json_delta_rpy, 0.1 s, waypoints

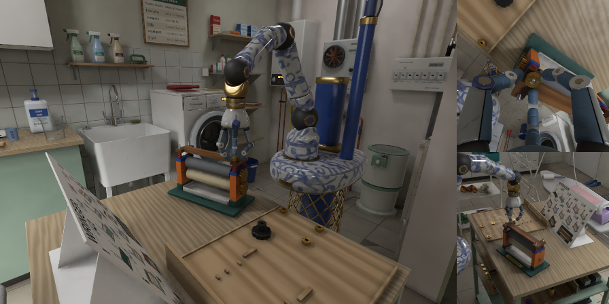R 479 1 199, 0 0 -100, 27 -96 0, 34, tips 0 -25 146, 22 13 146, -21 13 147. Base. Camera 1005 517 444, -66 -69 -30, -72 69 1

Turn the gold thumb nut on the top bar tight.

{"arm": {"position": {"x": 0.1, "y": 0.5, "z": 0.3}, "rotation": {"roll": 0.0, "pitch": 0.0, "yaw": 40.8}, "thumb": {"thumb_x": 0.0, "thumb_y": -0.3, "thumb_z": 0.2}, "index": {"index_x": 0.4, "index_y": 0.1, "index_z": 0.1}, "middle": {"middle_x": -0.3, "middle_y": 0.1, "middle_z": 0.0}}, "base": {"forward": -0.1, "left": -0.4, "turn_left": 0.0}}
